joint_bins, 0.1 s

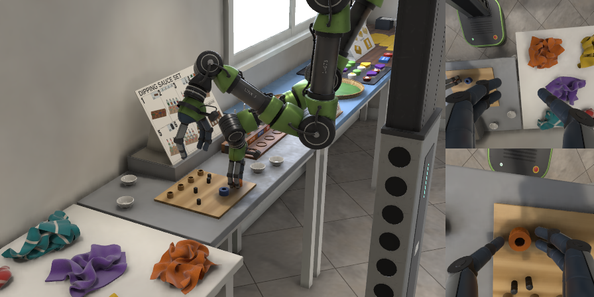R joints -40 20 50 -33 -90 -56, 454 22 30, -1 3 -100, -20 98 3, 49, tips 0 -34 145, 12 33 146, -12 33 146. L joints 20 -4 129 -35 -100 -134, 388 400 312, 0 0 -100, 17 99 0, 59, tips 0 38 145, 12 -38 146, -12 -38 146. Torso joints 807. Base. Camera -435 1652 968, 46 -79 -40, -87 -50 -1

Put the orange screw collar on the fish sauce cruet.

128 129 127 128 129 128 101 128 128 128 128 128 128 128 128 128 128 128 128 128 128 128 120 128 128 128 128 128 128 128 128 128 128 128 128 128
